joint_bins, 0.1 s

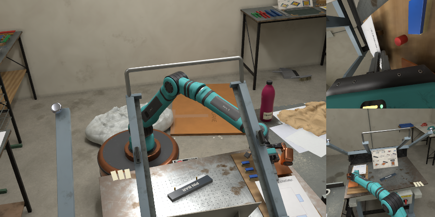R joints -1 35 69 -59 35 -18, 1146 -86 55, 74 -48 -48, -40 26 -88, 7. Base. Camera 1736 -1172 1090, -67 55 -49, 66 75 -6

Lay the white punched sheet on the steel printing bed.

128 127 132 103 127 151 18 128 128 128
